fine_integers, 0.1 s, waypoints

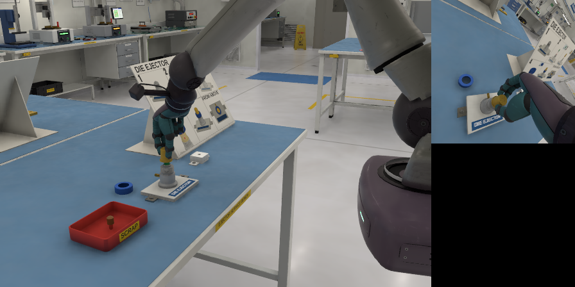R 586 -184 100, 0 0 -100, 65 -76 0, 18, tips 15 29 124, 24 63 125, 5 62 125, -10 43 56, -22 42 51. Base. Camera 232 711 444, 24 -92 -32, -97 -25 -1
58633,-18411,9977,29443,10938,-2,1795,1544,2908,12404,2366,6256,12512,545,6151,12527,-1010,4341,5572,-2213,4219,5083,0,0,0

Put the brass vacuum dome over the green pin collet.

58613,-18421,8847,29412,10933,-108,302,1740,4762,11815,2262,5371,12218,534,5179,12132,-1020,4365,5548,-2178,4223,5097,7,0,0
